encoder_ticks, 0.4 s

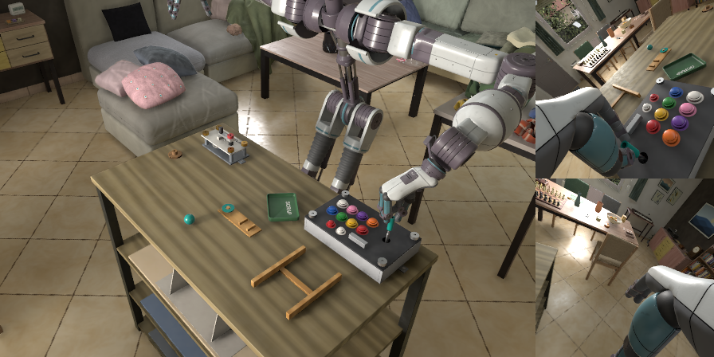R joints 115 98 -62 138 -97 99 -119, 419 -459 1312, -1 0 -100, 90 -44 -1, 119, tips 21 -14 152, 30 130 154, 6 130 155. L joints 119 101 -107 97 109 -52 -37, 525 680 1040, 1 0 -100, -91 43 -1, 1, tips 22 -42 153, 25 -71 155, 9 -55 79. Torso joints 517. Base. Camera 1390 1165 1862, -52 -61 -60, -76 65 0
3361,3160,1347,3616,941,3175,698,119,21,-14,152,30,130,154,6,130,155,3397,3193,835,3151,3284,1451,1630,1,22,-42,153,25,-71,155,9,-55,79,517,0,0,2048

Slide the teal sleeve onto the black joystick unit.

3362,3161,1347,3616,941,3175,698,119,21,-14,152,30,130,154,6,130,155,3395,3190,833,3150,3282,1459,1629,0,24,-51,151,26,-62,152,9,-55,79,517,0,0,2048
